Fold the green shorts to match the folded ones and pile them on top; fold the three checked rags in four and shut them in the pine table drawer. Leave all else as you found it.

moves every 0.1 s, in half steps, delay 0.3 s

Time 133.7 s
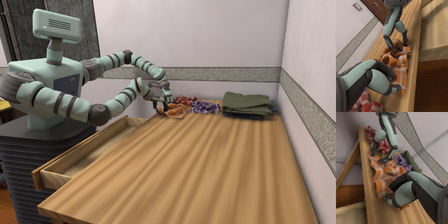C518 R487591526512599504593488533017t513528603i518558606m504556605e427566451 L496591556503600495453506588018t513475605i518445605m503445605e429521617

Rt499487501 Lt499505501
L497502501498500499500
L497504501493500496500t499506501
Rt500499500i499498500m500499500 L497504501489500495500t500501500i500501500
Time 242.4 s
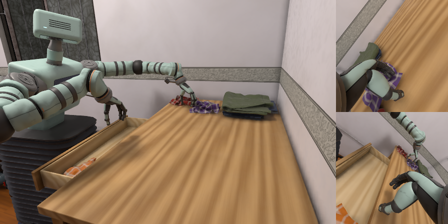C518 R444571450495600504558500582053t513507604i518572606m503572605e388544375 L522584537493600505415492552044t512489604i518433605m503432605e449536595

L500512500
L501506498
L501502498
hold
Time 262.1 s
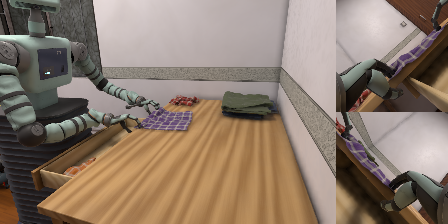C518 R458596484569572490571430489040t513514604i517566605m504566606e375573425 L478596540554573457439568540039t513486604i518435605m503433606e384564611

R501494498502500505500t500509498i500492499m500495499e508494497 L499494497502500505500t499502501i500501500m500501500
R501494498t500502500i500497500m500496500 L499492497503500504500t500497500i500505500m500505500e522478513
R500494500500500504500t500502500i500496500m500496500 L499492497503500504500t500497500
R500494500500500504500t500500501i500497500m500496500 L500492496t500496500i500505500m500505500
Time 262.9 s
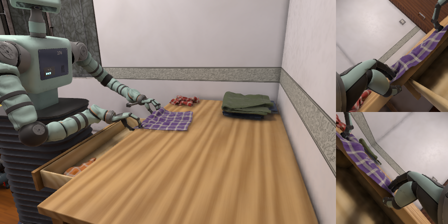C518 R459594484563577491576436489024t513523604i518559605m504559605e376572425 L479594539550576459436564542023t513478604i518442605m504441605e391557615

R495494502499500493500m500495500 L494494499498500495500t500496500i500506500m500505500
R493494501499500493500t500503500i500496500m500495500 L494494499496500496500t500496500i500506500m500505500
R493494501499500493500t499503500i500496500m500495500 L494492499496500494500t500496500i500507500m500506500
R496494500499500493500t499503500m500495500 L494494499496500494500t500496500i500507500m500506500
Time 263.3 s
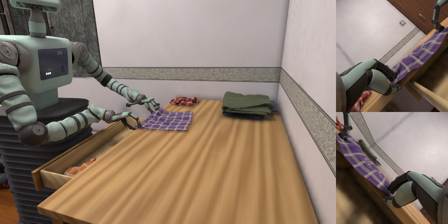C518 R458594485565575491575434489016t513526604i518554605m504554605e376573425 L478594539551575458437566542014t513474604i518448606m504446605e390558615

Rt500503500i500496500m500495500 Lt499496500i500507499m500506500
R498496499t500504500i500496500m500495500 Lt499496500i500508498m500506500
Ri500496500m500495500 Lt500495500m500506499
Rt500504500i500496500m500494499 L498498499t500494500m500508499
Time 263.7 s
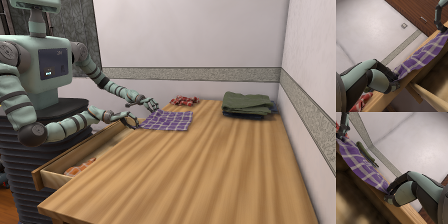C518 R457593485569572490571431489008t513529604i518550605m504548605e375573425 L477593539554572456440569540004t513470604i518454606m504452606e385561613

Rt500504500i500496500m500493499 Lt500493500m500502499
Rt500504500i500496500m500498499 Lt500492499m500502498
Rt500505500i500495499 Lt501489496i499507497m501507496
Rt500506500i500494499 Lt503478490i497515493m501512495
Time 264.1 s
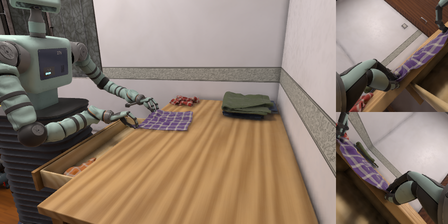C518 R457592485569572490571430490001t513532604i518546605m503546607e375573425 L477592539554572456440570540000t512468606i518458605m503455607e385562613

Rt500507500 Lt505466482i496523487m501517492
Rt500505499i499494498 Lt505465481i495524487m501517492
Rt502516494i498491496m500493497
Rt503529488i497482492m501488495
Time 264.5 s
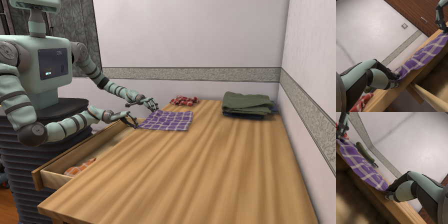C518 R457592485569572490571430490000t512533606i518544606m503546606e375573425 L477592539554572456440570540000t512465605i519459605m504456606e385562613

Rt505538480i497476487m501484492
L500504500500498500500
hold
hold
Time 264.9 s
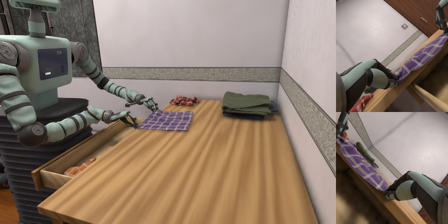C518 R457592485569572490571430490000t512536605i518543606m503545606e375573425 L477592539554572456440570540000t511463605i518460605m503457607e385562613

R500496500 L497498501503498504500
R497490501500500504500t505535481 L496494503504498504500
R495482502501500507500 L495484502505496503500
R492474503501500507500 L492476503507494504500
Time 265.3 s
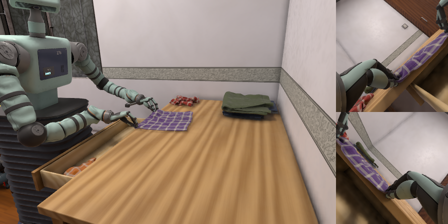C518 R457592485569572490571430490000t512537605i518543606m505545606e375573425 L477592539555571456440570539000t511463605i518460605m503458607e385562612

R489468504502500510500e505498503 L488468505509496509500
R487466504504500515500e505500507 L487464507512496513500m501511493
R487464507504500520500e502502514 L487464507513496513500
R487464507504500520500e503504521 L488464510514498516500
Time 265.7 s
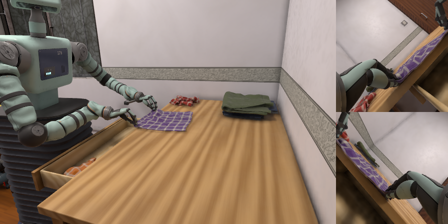C518 R456588486565575491575434489000t512537605i518543606m505545606e375573425 L476588540554575462436566540000t511463605i518460605m503461605e388556617

R490464506504500520500e505504525 L493464510513500518500
R496464504501500521500e508504529 L496464507513500518500
R499466502502502519500e511502532 L500464504512500517500
R501468503504502520500 L500466504512500517500
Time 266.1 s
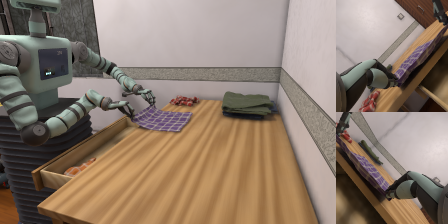C518 R454581487553584493583446488000t512537605i518543606m505545606e376574428 L473581542545584471429554545000t512463605i519460605m504461606e398540625

R501468503504500520500 L503468504512500517500
R501470503504500520500 L503470504512500517500
R501474503502500519500 L501472503510500516500
R502478501501500516500 L502476501509500513500
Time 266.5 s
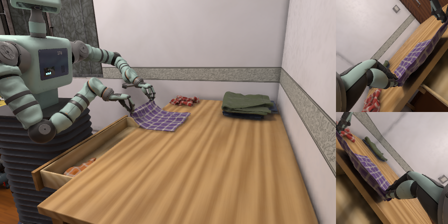C518 R453575489539592495591460487000t512537605i518543606m505545606e378574435 L473575544534592479422540549000t512463605i519460605m504461605e406524627

R500482500501502512500 L500480500506500510500
R498488499501502507500 L500486500505500507500
L501490498
R499496497500500500500
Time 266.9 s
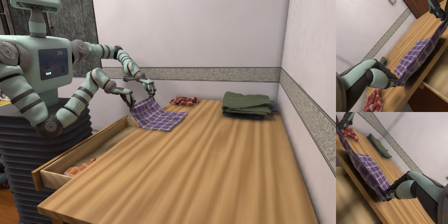C518 R454570490527596497595473486000t512537605i518543606m505545606e380574444 L473570545523596486418527551000t512463605i519460605m504461605e411513626

L499496497500502500500
hold
hold
R505498494501500503500e513492491 L509498496501500503500
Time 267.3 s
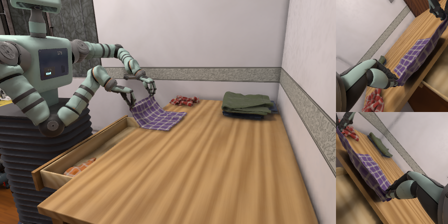C518 R454569490524597497596476486000t512537605i518543606m505545606e380574447 L473569545521597487418524551000t512463605i519460605m504461605e412511625

R516498490501498507500e525486486 L521498490504498506500
R529498483501498512500e535478484 L533498483506498510500
R538500479501498516500e543472481 L542498479509498513500
R539500480503498517500e547468479 L545496478509496513500
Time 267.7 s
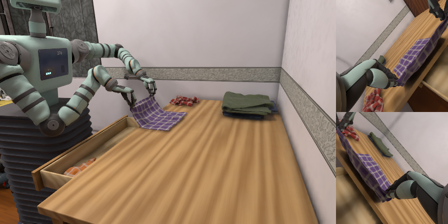C518 R455569490522597497596477486000t512537605i518543606m505545606e381573447 L475569544518598488417522551000t512463605i519460605m504461605e413511625

R539500480503498517500e548466475 L542496479509496513500
R539500480501498516500e547462472 L542498479509498513500
R538500479502500514500e544458471 L542500479508500511500
R538504479503500513500e540458469 L542504479506500510500
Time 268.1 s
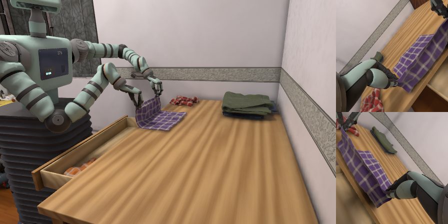C518 R463570486510599499599490488000t512537605i518543606m505545606e390568443 L483570541508600495414510550000t512462604i519460605m504461605e422511618

R538508479503500513500e539456468 L542508479506500510500
R538512479501500512500e536456473 L542510479506500510500
R538514479501500512500e528464485 L539512480506500510500
R535514480501502512500e523470494 L537514480507500508500
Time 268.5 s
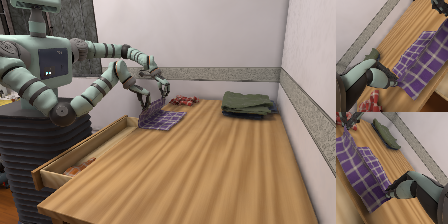C518 R471571483499600500599501489000t512537605i518542606m505545606e399559438 L492571536498600500414498550000t512462604i519459605m504461605e430512609

R532514480502502510500e523470494 L534514481505500507500
R532518480501500507500e520472492 L533516483506500505500
R530522481501500507500e519470494 L530520484504500504500
R527522482502502505500e516474499 L530520486504500504500
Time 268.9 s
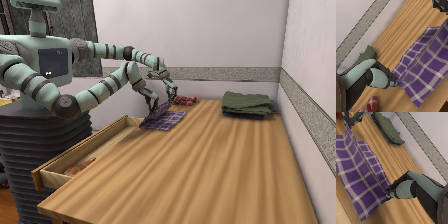C518 R479574479489599501599511489000t512537605i518542606m505545606e406551435 L501575532490599505414489550000t512462604i519459605m504461605e437515599

R527522482502502505500 L527522487504500504500
R523524485500500504500 L523522489503500504500
R520522488499500502500 L521520490503500504500
R517522488499502502500 L518520491
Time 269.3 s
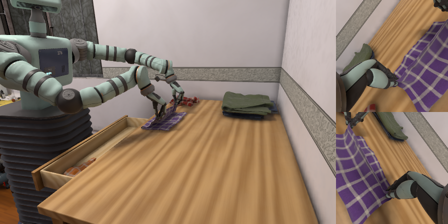C518 R486580476483599502598517489000t512538605i518542606m505545606e410546434 L509580529485599508415483550000t512462604i519459605m504461605e441518588

R515522488 L514518494
R513518488 L510516494
R509516491500500500500 L506514496502500501500
R505512494 L503510499
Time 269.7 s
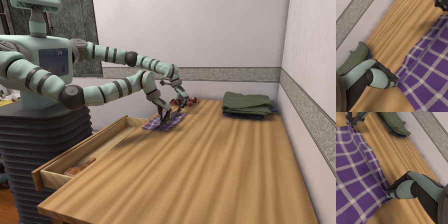C518 R490585474480598503597520489000t512538605i518543606m505545606e412543437 L513585527482598510416480550000t512462604i519459605m504461605e444521579

R503506495 L501504498
R501502494 L500500500
hold
hold
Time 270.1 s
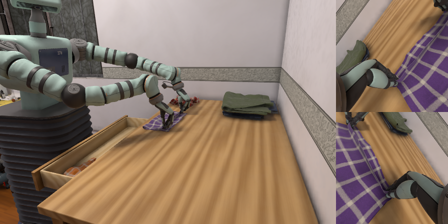C518 R493589473480598503597521490000t512538605i518543606m505545606e413542438 L515589526482598510416479549000t512462604i519459605m504461605e444524574

hold
R500498496t505531484i497479489m500487493 L499496497499500497500t505471484i496520488m501509494
R503498495499500497500t503519492i498487494m499491496 Lt503482492i497512494m500504497
R504498496498500495500t501499498i500504500m500502498 L502496496497500496500t501501498i499498499m500494499
R504498496498500495500t501498500i499500500m501500500 L504496496498500495500t501502500i499497500m501496500
R506498496499500493500t501492499i498505499m501506499 L505496494498500495500t501509500i498492500m501491500
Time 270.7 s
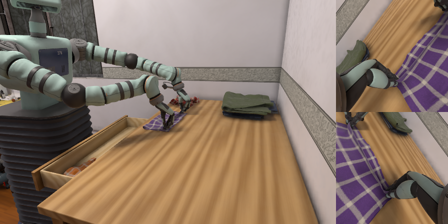C518 R493589473480598503597520490000t512538605i518543606m504544606e413542439 L516589526483598510415480549000t512462604i519459605m504461605e444524573

R506498496499500493500t501495500i498501499m501502500 L505496494496500494500t501506500i498495500m501495500
R506498496499500493500t501490499i499508499m501508500 L504496496496500494500t501512500i498490499m500490500
R508496497499500493500t500496499i500503499m500502500 L504496496496500494500t500504500i499496500m500497500
R506496496499500493500t500494500i500507500m500506500 L504496496496500494500t500507500i500493500m499494500
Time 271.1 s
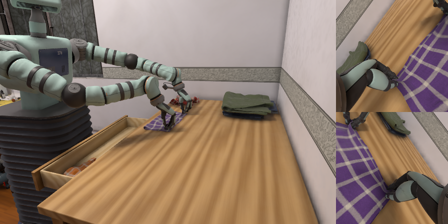C518 R495589473484599502598516490000t512534605i518546606m503545606e413542439 L518589525486599508415483550000t512465604i518455605m504455605e444525573

R505496498499500493500t500498500i500503500m500503500 L506496496496500494500t500503500i501497500
R506494496500500491500t500493501i500508501m500508500 L507496495497500492500t500508500i501492500m500492500
R508492497501500489500t500497500i500503500m500503500 L505492494496500491500t500503500i501497500m500497500
R509492496499500488500t500492500i500507500m500507500 L505490494494500490500t500507500i500493500m500493500
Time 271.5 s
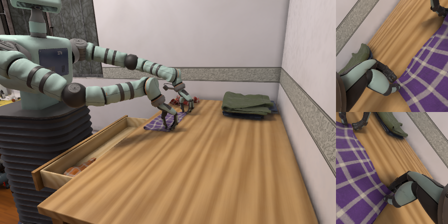C518 R498590472489599501599511490010t513528604i517551605m504550605e413542439 L520589524490599506414489550013t513474604i517448605m504448605e444525573

R507490495498500490500t500498500i500501500m500502500 L507488495494500490500t500503500i500498500m500498500
R504488496498500490500t500493500i500506500m500507500 L506486496496500491500t500508500i500493500m500492500
R501484498499500488500t500498500i500502500m500502500 L501484498496500491500t500503500i500498500m500497500
R493476501501494489500t500493500i500507500m500507500 L494476499496506491500t500507500i500493500m500493500
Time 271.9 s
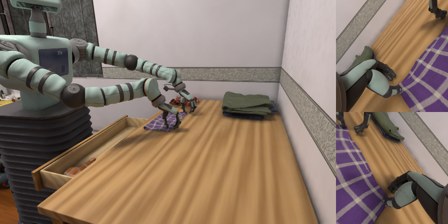C518 R500589472496600501599504489022t513522604i517557605m504556605e413542438 L522589523496600502414496550025t513479604i518442605m503442605e444526573

R485466504500486491500t500498500i500502500m500502500 L485466504495514493500t500502500i500498500m500498500
R470450510499480493500t500493500i500507500m500507500 L471450508495520493500t500506500i500495500m500495500e494482548
R457440514499478493500t500498500i500502500m500501500 L463440511495524493500t500502500i500498500m500498500e490474555
R457440514501476494500t500494500i500506500m500505500 L464440509496526496500t500504500i500496500m500496500
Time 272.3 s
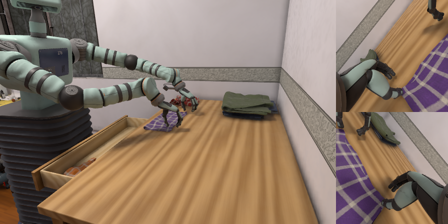C518 R501586471504600500600496491032t513517604i517562605m504562605e411543435 L524586523503600499415503552036t512485604i518436605m503436605e443526576

R461446514501474498500 L468446506499528497500m500498500
R465454516499472502500 L471452503502530501500
R469456518498470504500m500502500e508480479 L475456501503532504500
R472458520497470505500 L475458496503532504500
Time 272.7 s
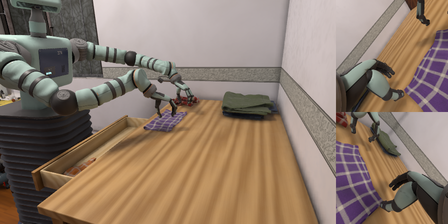C518 R494574474510599501599490508041t513513604i517567605m504566605e408545426 L517575525508600494425510566044t512489604i518432605m503432605e441521588

R473460522499470506500 L474460494505532503500
R475460523499470506500 L475460492505532503500
R476464526499470506500 L474462489505534503500
R478466527497472505500 L473466487505534503500
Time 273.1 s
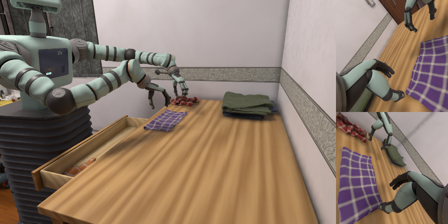C518 R487565478508600501595492530048t513509604i517570605m504570605e409542422 L512565525505600494443508582048t512491604i518430605m503430605e440518592

R479468528498472504500 L475470483503532504500
R482474527500474504500 L479474483503528504500
R484480523500478504500 L483478485504524502500
R488484519498482504500 L484484487504518502500
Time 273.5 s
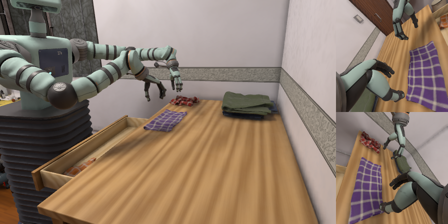C518 R483558483504600501588496548048t513509604i517570605m503570605e411537422 L507558523503600497463504593048t512491604i518430605m503430605e441515590

R491488513499488502500 L489488490502512501500
L494492495502506501500
hold
R496496498500500500500
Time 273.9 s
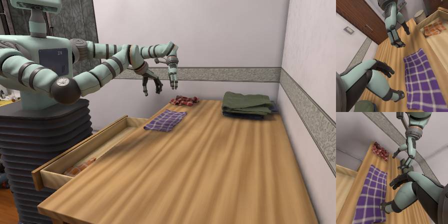C518 R479554490501600500576499565048t513509604i517570605m503570605e414534424 L503554520500600499484501599048t512491604i518430605m503430605e443513587

hold
R498498499 L496498498
R498510499e504506497 L498508499e504518493
R499526497e510518489 L498526499e507546495
R501540498501500503500e516532486 L499544497e510566498
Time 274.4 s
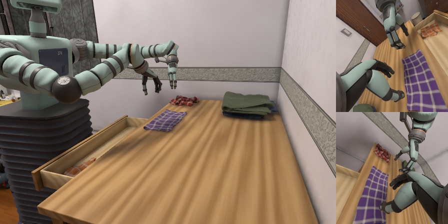C518 R479553491500600500575500567048t513509604i517570605m503570605e414533424 L503553519500600500486500599048t512491604i518430605m503430605e443513586

R501550498e516540486 L501552498e512572499
R498550499e514542485 L500550500499500502500e511568501
R496540500e516538486 L496538500e513558502
R496532500e518536487 L494532499e513554505
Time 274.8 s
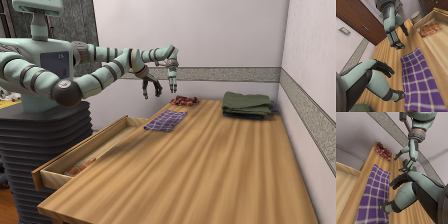C518 R479559490500600500575500566048t513509604i517570605m503570605e416537422 L503560519500600500486500599048t512491604i518430605m503430605e444522586

R496532500e520536488 L496532500e513552505
R498536499e518536487 L496534498e514554503
R498532499e521534486 L498532499e514550503
R496524498e522528484 L497524501501500498500e515548505
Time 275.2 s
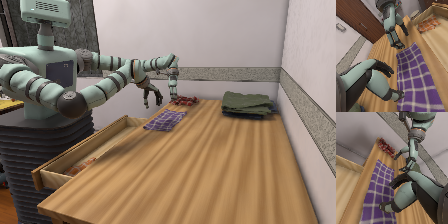C518 R479570491499600500575500566048t513509604i517570605m503570605e419546419 L503570519499600500486500599048t512491604i518430605m503430605e446535588

R496512500501500498500e524520483 L494512499e516542508
R496498500499500497500e517500488 L496496500
R496492498
hold
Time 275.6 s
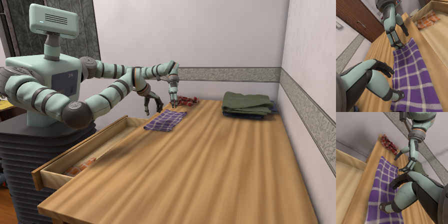C518 R479577490499600500575500566048t513509604i517570605m503570605e423553415 L503578519499600500486500599048t512491604i518430605m503430605e449547590

L494500499
hold
L499502497500502500500
R502500505502494501500 L503500490500508500500
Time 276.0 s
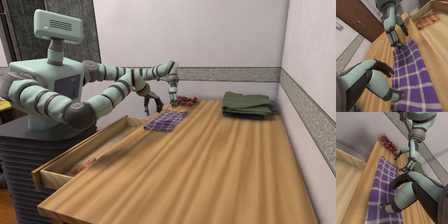C518 R479577490501600500575500566048t513509604i517570605m503570605e426553413 L503578519500600500486500599048t512491604i518430605m503430605e450548592

R503500513502486501500 L505500482500514500500
R507504517501476498500 L507502472498522499500
R511508523501470498500 L509506464498530499500
R511510528500468500500 L504510462500532500500
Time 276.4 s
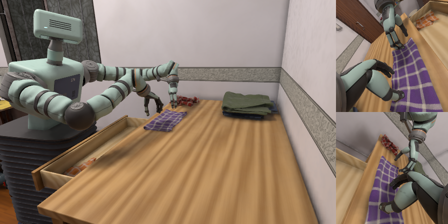C518 R479578491500600500573500568048t513509604i517570605m503570605e426553414 L503578518500600500489500599048t512491604i518430605m503430605e450549590

R511512528500470500500 L497512461500532500500
R511516532501474498500 L494516459498528499500
R511520537501476498500 L488520456499522497500
R509524536502478501500 L487524460501520498500
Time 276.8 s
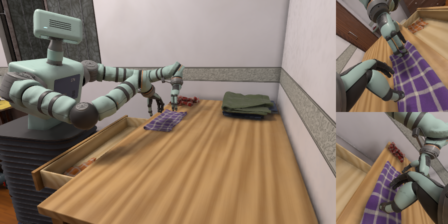C518 R482580496500600501557500582048t513509604i517570605m503570605e427555419 L505580511499600499510501600048t512491604i518430605m503430605e454550580

R508526529501480498500 L488526467500520500500
R504524515501488498500 L492524480500514500500
R500522504500496500500 L495520493
R497518501500498500500 L496516498
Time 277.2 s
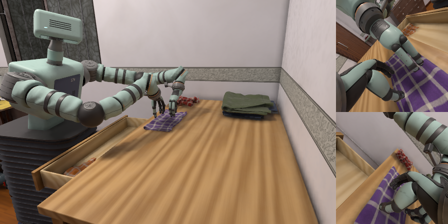C518 R485585504500600501540499591048t513509604i517570605m503570605e429557428 L503585502500600499529501596048t512491604i518430605m503430605e456551569

R496512498 L497514501
R498508499 L497510501
R498508499 L498506499500500500500
R499508497
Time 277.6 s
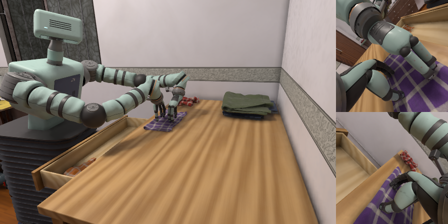C518 R485590506500600501535499594048t513509604i517570605m503570605e429559432 L503590500499600499535501594048t512491604i518430605m503430605e456554565

Ri501500500 Lt502500501
hold
Lm500499501
Rt501499501
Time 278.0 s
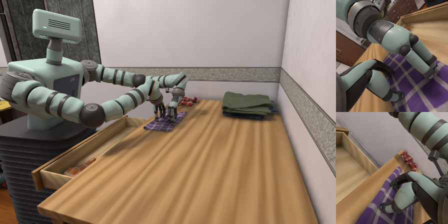C518 R485591506500600501535498594048t512509604i517570605m503570605e429560432 L502591500500600499535501594048t512492604i518430605m503431605e456554564

Lt502499500
Rt501502500i500498500m500497500 Lt501498500i500502500m500501500
Rt501509500i500494500 Lt501494500i500504501m500502500
Rt501520497i499487499m500494499 Lt502482498i499512499m500507499
Rt502529493i499482497m500491498 Lt503471494i499518497m500510498
Rt503529492i499483496m500490498 Lt503469492i499519496m500512498
Rt502516496i500489498m500492499 L497506501t502480494m500510498
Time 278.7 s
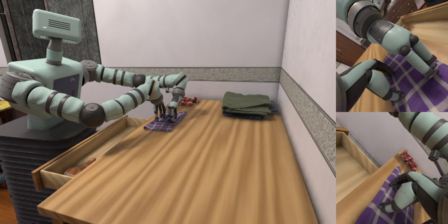C518 R485591506500600501535499594045t512510604i518567605m504568605e429560432 L503591499500600499535501594046t512491605i518433605m503431605e456554564

Rt500501501i500496500m500496501 Lt500497500i500504500m500507500
Rt499495503i501500501 Lt499505503i501500501m500504501
Rt499494503 Lt498507503i501498501
Rt499494502i500502501 Lt499506502i501497501m500500501
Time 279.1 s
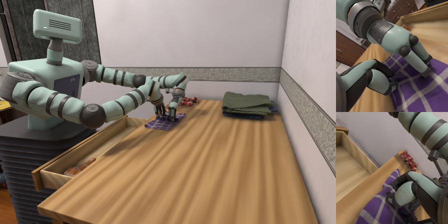C518 R486591506500600502534498594007t514536599i517552603m504558603e429560432 L503592499499600499535502594004t515464599i517450602m503444603e456554564

Rt499491502i500505501m500503501 Lt499510503i500493502m500496502
Rt499486503i500510502m500506502 Lt499514503i500489502m500492502
Rt500485503i500511502m500506502 Lt499515503i500488502m500491502
Rt500485502i501510501m500506501 Lt499515502i500489501m500492501
Rt500486501i501508501m500505501 Lt499514501i500492501m500494501
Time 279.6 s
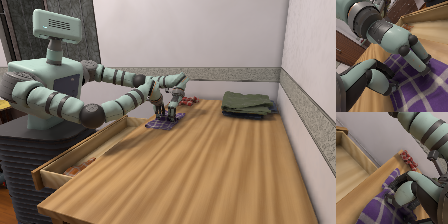C518 R486591506500600502534498594012t513530602i517552604m504557604e429560432 L502592499499600498535502594010t514470602i518448603m503445604e456554565

Rt500487501m500504501 Lt499513501m500495501
Rt500488501i500504501 Lt500512501i500497500
Rt500498501i500501500m500501500 Lt500499500i500501499m501500500
Rt501510499i500494499m500497499 Lt501487498i500508499m500504499
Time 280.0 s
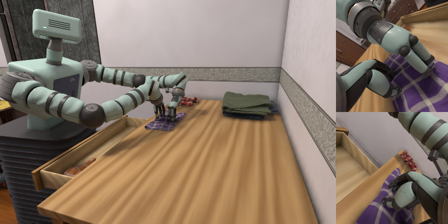C518 R485591506500600502534498594030t513520604i518563605m504563605e429560432 L502591499500600498535502594031t513480604i518436605m503437605e456554564

Rt502521495i500487497m500493498 Lt502475494i500516497m500508498
Rt503531490i499481495m500490497 Lt504466488i499521495m500511497
Rt503529489i499482495m500491498 Li499517495m500510498
Rt502517493m500493499 Lt501487495i500509497
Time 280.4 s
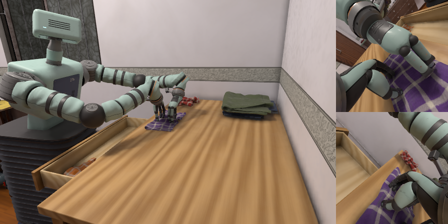C518 R485591506500600501535499594036t512516604i518564605m504564605e429560432 L502591500500600499535501594035t512484604i518436605m504436605e456554564

Rt501506498i500495499m500497500 Lt500497500i500504500m500503501
Rt500501501i500498500m500498501 Lt500501502i500501501m500501501
Rt500500501i500498500m500499501 Lt500502502
Rt500495502i500501501m500501501 Lt499507503i500498501m500499501
